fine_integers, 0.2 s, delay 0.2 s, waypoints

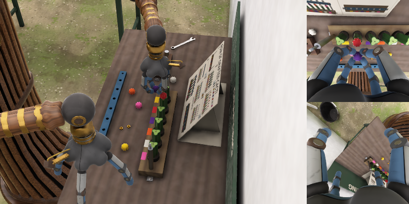R 558 -594 380, 0 0 -100, 0 100 0, 195, tips 0 -110 179, 109 0 179, 0 109 179, -109 0 179. L 641 20 180, -1 1 -100, 71 -71 -1, 25, tips 0 21 179, 22 0 179, 0 -24 179, -23 0 178. Base. Camera 858 -1196 1328, -13 69 -71, 99 17 -2
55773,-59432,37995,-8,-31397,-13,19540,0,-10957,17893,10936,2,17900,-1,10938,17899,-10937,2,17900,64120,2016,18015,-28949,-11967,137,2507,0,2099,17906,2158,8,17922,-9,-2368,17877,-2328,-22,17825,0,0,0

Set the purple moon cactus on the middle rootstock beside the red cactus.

55772,-59430,37994,-7,-31412,-15,19540,0,-10955,17894,10935,2,17900,-1,10935,17900,-10935,2,17900,67066,-4390,16997,-29037,-12019,85,1149,0,1586,17653,1435,32,17584,2,-1634,17545,-1644,-22,17482,-42,-4,2
